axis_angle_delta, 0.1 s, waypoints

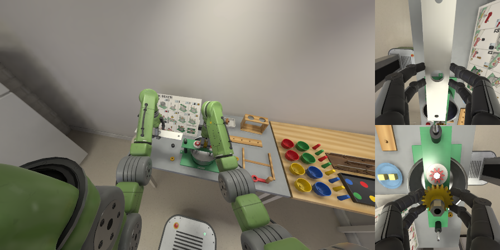R 545 3 190, 0 0 -100, -100 -1 0, 48, tips 18 -31 146, 18 33 146, -18 31 146, -18 -33 146. L 522 290 226, 0 0 -100, 100 1 0, 44, tips 19 29 146, 18 -30 146, -18 -30 146, -18 30 146. Base. Camera 111 19 821, 64 14 -75, 22 -98 0

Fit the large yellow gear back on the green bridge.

right position: 0.0 0.0 -1.0; rotation: 0.06 0.17 -0.98 0.4; gripper: 3.4; thumb: 0.0 1.7 -0.5; index: 0.0 -2.5 -0.7; middle: 0.0 -2.6 -0.8; ring: 0.0 2.6 -0.8
left position: -0.1 -0.1 0.1; rotation: 0.01 -0.97 -0.26 0.6; gripper: 2.9; thumb: 0.0 -2.1 -0.7; index: -0.2 3.1 -1.2; middle: -0.2 3.0 -1.1; ring: -0.2 -3.1 -1.2
base: 0.0 0.0 0.0
